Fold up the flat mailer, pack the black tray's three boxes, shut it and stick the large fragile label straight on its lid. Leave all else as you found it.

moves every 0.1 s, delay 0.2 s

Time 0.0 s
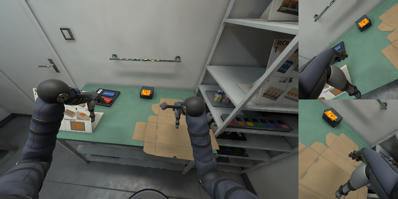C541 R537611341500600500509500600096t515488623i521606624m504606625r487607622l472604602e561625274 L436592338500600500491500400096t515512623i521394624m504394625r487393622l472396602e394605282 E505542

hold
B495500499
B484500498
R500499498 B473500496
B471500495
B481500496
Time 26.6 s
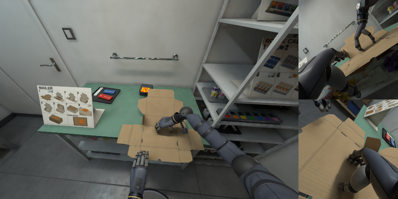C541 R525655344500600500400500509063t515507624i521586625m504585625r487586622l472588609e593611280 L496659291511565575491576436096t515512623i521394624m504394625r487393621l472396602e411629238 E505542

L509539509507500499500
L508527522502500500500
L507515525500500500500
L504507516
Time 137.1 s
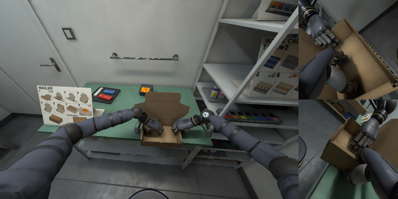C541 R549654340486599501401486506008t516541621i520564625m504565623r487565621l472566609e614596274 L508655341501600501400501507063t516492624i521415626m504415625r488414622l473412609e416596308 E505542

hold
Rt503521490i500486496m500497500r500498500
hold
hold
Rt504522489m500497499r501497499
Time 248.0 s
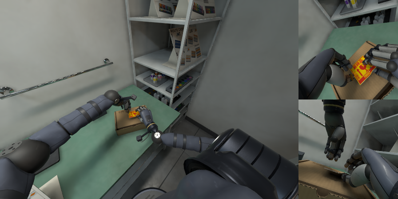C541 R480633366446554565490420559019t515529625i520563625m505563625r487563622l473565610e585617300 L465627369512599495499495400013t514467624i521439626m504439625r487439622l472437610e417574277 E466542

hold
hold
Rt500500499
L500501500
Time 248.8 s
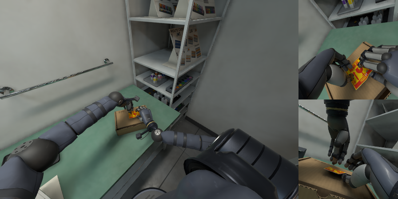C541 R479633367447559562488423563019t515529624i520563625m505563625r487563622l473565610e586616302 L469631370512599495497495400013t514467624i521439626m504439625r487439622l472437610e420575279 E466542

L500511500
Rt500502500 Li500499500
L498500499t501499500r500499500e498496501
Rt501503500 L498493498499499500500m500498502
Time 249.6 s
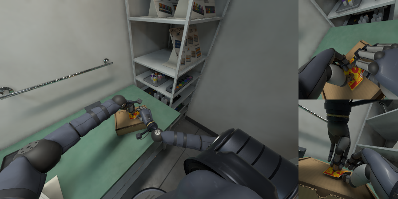C541 R479634367447559562488423563018t515530624i520563625m505563625r487563622l473565610e585616301 L471634368512599496504495400013t515467624i521439625m504438626r487439622l472437610e422577278 E466542

Rt500499500 L500510500
L500510501
Rt500499500 L500507499
hold
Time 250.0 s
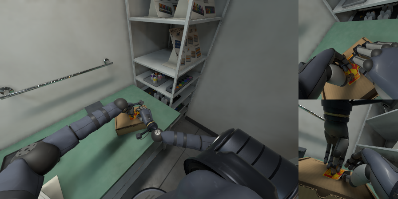C541 R479634367447559562488423563019t515529625i520563625m505563625r487563622l473565610e585616301 L471637366513599497513496401011t515467624i521441625m504441624r487439622l472437610e420578277 E466542

Lt500501500m500498502
hold
Lt499501500i500499501
R501500500t500502500
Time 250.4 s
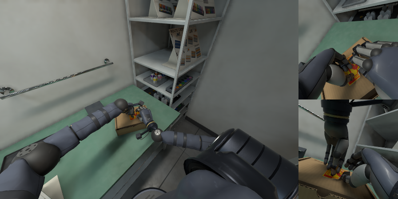C541 R479634367447559562488423563020t515528625i520563625m505563625r487563622l473565610e585616302 L471637366513599498513496401011t515467624i521440625m504441624r487439622l472437610e420578278 E466542

R503500497 Lm499497503
R506499495
R508498493t500501499 Li500497501m499496503
R509499493 Lm499494503
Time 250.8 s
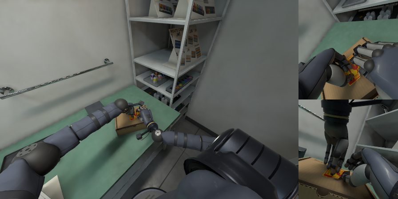C541 R481633366447558562488423563018t515530625i520563625m505563625r487563622l473565610e587616301 L471637366513599498513496401011t515467624i521441625m504442624r487439622l472437610e420578278 E466542

R505500496t500501500 Li500497500m500494503
Lm500494503
L498506500m500493503
hold
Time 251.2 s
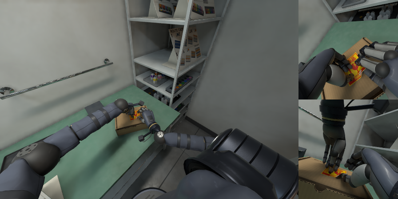C541 R483633364447558562488423563017t515530624i520563625m505563625r487563622l473565610e589615300 L471637366513599498513496401012t515467624i521439625m504442624r487439622l472437610e420578278 E466542

Lm500492503
Lm500491504
R499502502
Lm499491504
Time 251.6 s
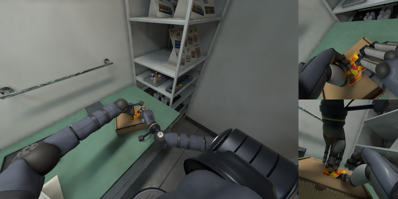C541 R483633364447558562488423563017t515531625i520563625m505563625r487563622l473565610e589615300 L471637366513599498513496401012t515467624i521439625m504442624r487439622l472437610e420578278 E466542

Lm499490504
Li500500501
Lm499489505
hold
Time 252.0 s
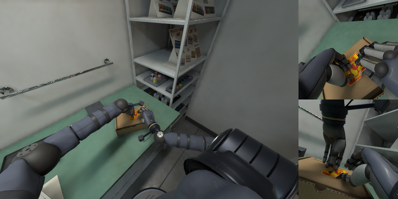C541 R483633364447558562488423563017t515531625i520563625m505563625r487563622l473565610e589615300 L471637366513599497513496401012t515467624i521439625m504442624r487439622l472437610e420578278 E466542

R501501500 Lm500489504
R503501497 Lm500489504
R504501495 Li500500499
R504500495 Lm500488504
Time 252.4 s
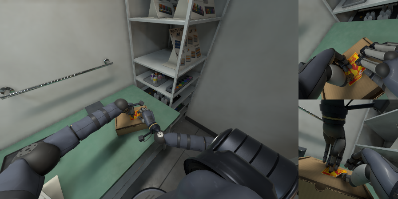C541 R483633363447559562488423563017t515531625i520563625m505563625r487563622l473565610e589615300 L471637366513599498513496401012t515467624i521439626m504441625r487439622l472437610e420578278 E466542

R503500496 Li500501499
Lm499488505
hold
Lm499488505
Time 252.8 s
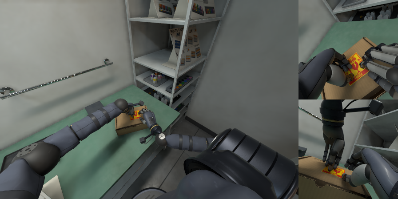C541 R485633361447558562488423563017t515531625i520563625m505563625r487563622l473565610e591614298 L471637366513599497513496401012t515467624i521439625m504440624r487439622l472437610e420578278 E466542

Lm499487505
R506495496e508492502 L499503500
R520485487e523480501 L499497500
R536478483e537464500 L499493501
R548475486 L500492502
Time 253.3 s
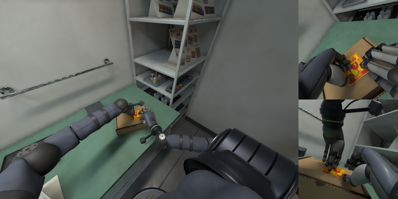C541 R487631359447558562488423563017t515531625i520563625m505563625r487563622l473565610e596610299 L471636366513599497513496401013t515467624i521440625m504438626r487439622l472437610e420578278 E466542

R551476492 L502492503500498500500m500501500
R548481498 L503495505500496500500m501509497
R543484502e515420531 L504497507500496500500m501511496
R527490503e503442528 L503498506500497500500
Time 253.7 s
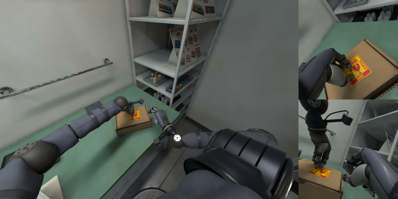C541 R504622354447559561488423563017t515531625i520563625m505563625r487563622l473565610e610591300 L471633366513599497514495401018t515467624i521440625m503428629r487439622l472437610e420577278 E466542

R509496502
L500500500
hold
hold
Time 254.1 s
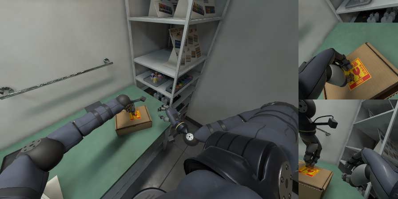C541 R516618355447559561488423563017t515531625i520563625m505563625r487563622l473565610e613568309 L472633368513599497519495402013t515467624i521440625m504439625r487439622l472437610e424576279 E466542

hold
hold
R501499499 L500501500
R501499499
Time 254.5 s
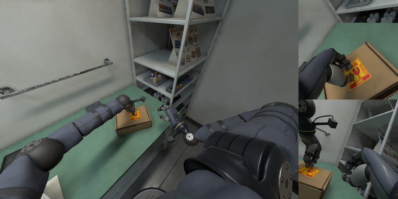C541 R516618355447559562488423563017t515531625i520563625m505563625r487563622l473565610e613568309 L472632368513599497519495402013t515467624i521440625m504439625r487439622l472437610e424576279 E466542

hold
hold
R499500500 L512502509
L522506516
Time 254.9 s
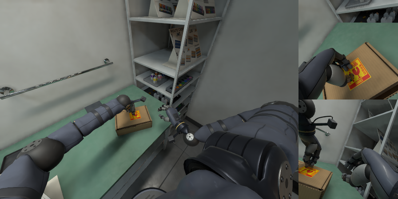C541 R517618355447559562488423563017t515531625i520563625m505563625r487563622l473565610e613567310 L472633368513599497519495402013t515467624i521440625m504439625r487439622l472437610e424576279 E466542

L519512511
L507515504500500500500
L499511500e503502500
L499505498
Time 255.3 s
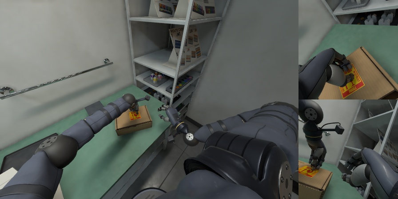C541 R516618355447559562488423563017t515531625i520563625m505563625r487563622l473565610e613568309 L478635373513599497518495402013t514467624i521440625m504439625r487439622l472437610e433577282 E466542

L499498498
L500491497
L502491488m500499501
L503497478
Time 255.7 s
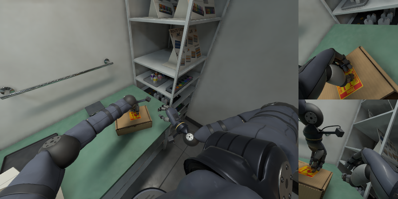C541 R517618355447559562488423563017t515531625i520563625m505563625r487563622l473565610e613568309 L479636373513599497518495402013t514467624i521440625m504439625r487439621l472437610e433576282 E466542

L501507482
L501514493
L501512500
L501505500m500499501
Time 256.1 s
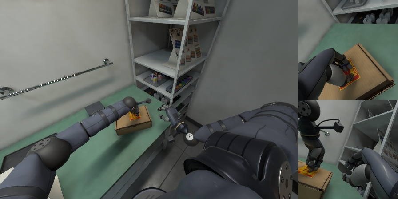C541 R517618355447559562488423563017t515531625i520563625m505563625r487563622l473565610e613568310 L480635367513599498518495402013t514467624i521440625m504439626r487439621l472437610e428578281 E466542

L501497499
L502490497
R500500500 L505490489e491494499
L508497480e488498497
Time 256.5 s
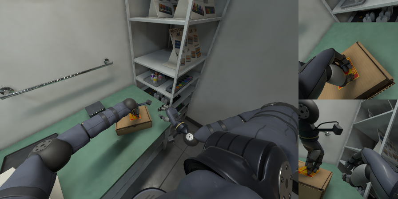C541 R517618355447559562488423563017t515531625i520563625m505563625r487563622l473565610e613568309 L480636366513599497518495402012t514467624i521440625m504440625r487439621l472437610e428578280 E466542

L506508484e493505496
L501514494e500507498
L500511500
L500505500
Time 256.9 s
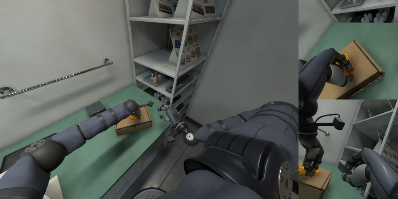C541 R517618355447559562488423563017t515531625i520563625m505563625r487563622l473565610e613567310 L482636361513599498518495402013t514467624i521440625m504439625r487439621l472437610e425578279 E466542

L500497499
L498490498
L486490496
L476496493
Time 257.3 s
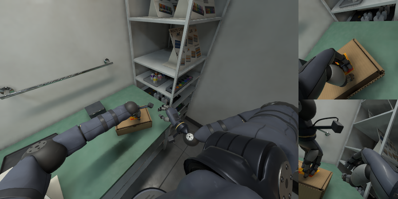C541 R517618355447559562488423563017t515531625i520563625m505563625r487563622l473565610e613567310 L482636361513599497518495402013t514467624i521440625m504440625r487439621l472437610e424577279 E466542

L480507494
L493514498
L500512500
L501503500
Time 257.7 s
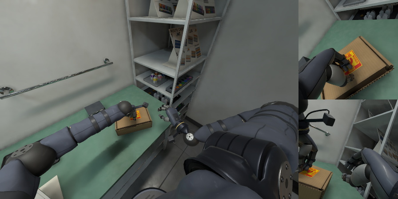C541 R517618355447559562488423563017t515531625i520563625m505563625r487563622l473565610e614567310 L475636359513599497518495402013t514467624i521440625m504439626r487439621l472437610e419579276 E466542

L501487499e497490502
L501471499
L500475500
L500490499
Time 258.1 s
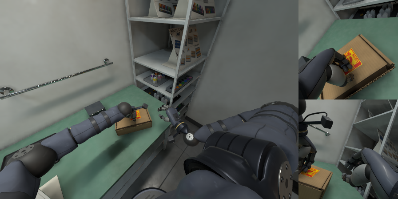C541 R517618355447559562488423563017t515531625i520563625m505563625r487563622l473565610e613567309 L475635359513599497518495402012t514467624i521440625m504440625r487439621l472437610e418577277 E466542

hold
hold
R501498499t500496500i501504500m499504500r500504500l500504500 L487479501500503500500t501504500i500495501m500496500r500496500l500495500
R502495497t500488500i501512500m499513500r500513500l500513500 L473459500500507500500t501513500i500487501m500488500r500487500l500491500
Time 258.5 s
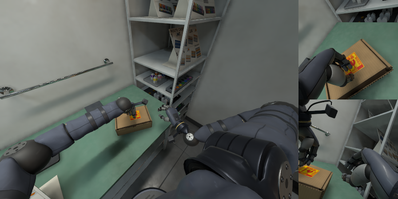C541 R517618355447559562488423563017t515531625i520563625m505563625r487563622l473565610e613567310 L475628359513599497518495402013t514467624i521440625m504439626r487439621l472437610e417574277 E466542

R502493496t500480500i500520500m500516500r500519500l499518500 L462455498500508500500t500520500i500481501m500481500r500481500l500480500
R502494496t500474500i500525500m500521501r500524500l500524498 L457461496500507500500t500525500i500478500m500478500r500476500l499478500e469479485
R502494497t500477500i500522500m500522501r500519500l500520496 L453466496500506500500t500524500i500476500m500476500r501481501l500479498e469481482
R502495497m500517500r500515500 L454471495500506500500i500482499r500484500l501488497e472485482
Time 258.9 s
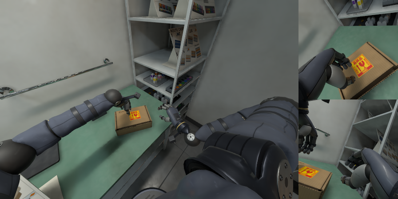C541 R518616354447559562488423563045t515517625i521578626m504576625r487578622l472580610e612561314 L463613358512599496510495401042t515482625i521425626m504425626r487424622l472423610e405566273 E466542

R502497498 L471483496i500490499r500491500l501492497e483492488
L489494499m500496499r500495499
Ll500495498
Lm500499500
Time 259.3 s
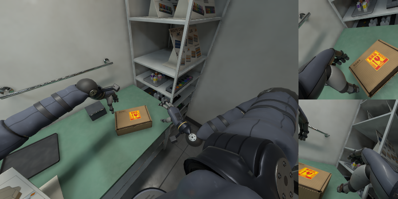C541 R519614353447559562488423563083t515498625i521596626m504596626r487596622l473593608e610557317 L448604357512599496503495400082t515502625i521404625m504405626r487405622l473407608e398562267 E466542

hold
hold
hold
hold
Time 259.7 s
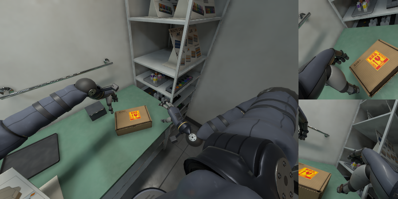C541 R518614353447559562488423563083t515498625i521596626m504596625r487596622l473593608e609557317 L448604357512599495503495400083t515502625i521404625m504404625r488404621l472403606e397562267 E466542

R500499500
hold
L500500499
hold
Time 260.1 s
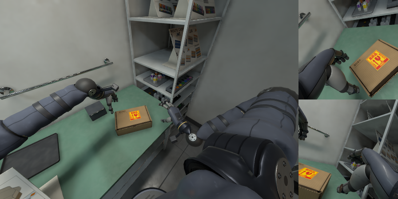C541 R518614353447559562488423563083t515498625i521596626m504596625r487596622l473593608e610557317 L448604357512599495503495400083t515502625i521404625m504404625r488404621l472403606e397562267 E466542

hold
L500500500
hold
hold
